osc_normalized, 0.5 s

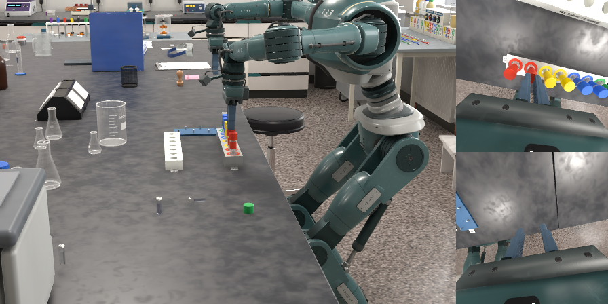R 398 -463 163, 0 0 -100, 0 -100 0, 33. L 402 118 108, 4 0 -100, 0 -100 0, 8. Base. Camera 602 2025 613, -10 -95 -29, -100 10 0

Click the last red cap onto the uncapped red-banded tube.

[0.000, 0.000, 0.000, 0.000, 0.000, 0.000, 0.40, -0.002, 0.001, 0.103, 0.000, 0.000, 0.000, 0.84, 0.000, 0.000, 0.000]
